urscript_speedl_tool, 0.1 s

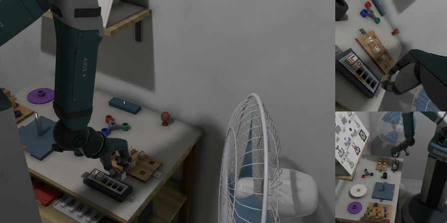R -93 712 693, 24 96 -12, 51 -2 86, 7, tips 15 31 124, 16 61 125, 6 44 66. Camera 785, 3 59 81, 100 -4 0

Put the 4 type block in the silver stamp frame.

speedl(in_tool([0.015, -0.011, 0.055, -0.02, -0.04, 0.00]), a=5)
rq_move(255)
set_thumb([0.000, 0.000, 0.000])
set_index([0.000, 0.000, 0.000])
set_middle([0.000, 0.000, 0.000])
